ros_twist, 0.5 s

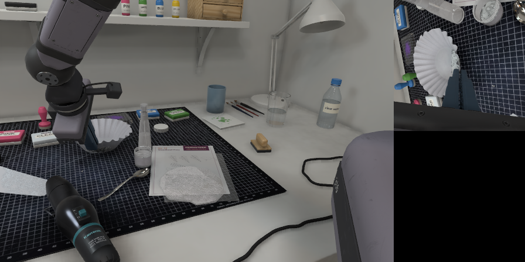R 645 -270 47, 25 -53 -81, -34 73 -59, 3. Camera 209 214 356, 30 -87 -40, -93 -35 5

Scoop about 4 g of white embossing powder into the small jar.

twist: {linear: {x: -0.004, y: 0.007, z: 0.015}, angular: {x: -0.04, y: 0.00, z: 0.01}}
gripper: {position: 0.005}
